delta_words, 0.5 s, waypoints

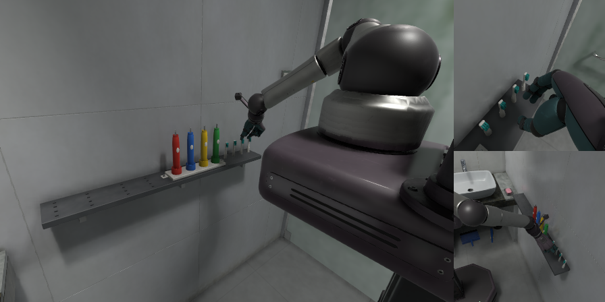R 102 296 953, -37 88 28, 59 -1 80, 30, tips 15 24 125, 23 69 125, 6 70 125, -10 40 66, -22 39 59. Base. Camera 415, 2 37 93, 100 -6 0

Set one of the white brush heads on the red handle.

R right 59 down 69 away 75 tipaway 6 cw 9 tipleft 8 close 5t500503499i500498500m501498500r500500500l501500499 B500500500
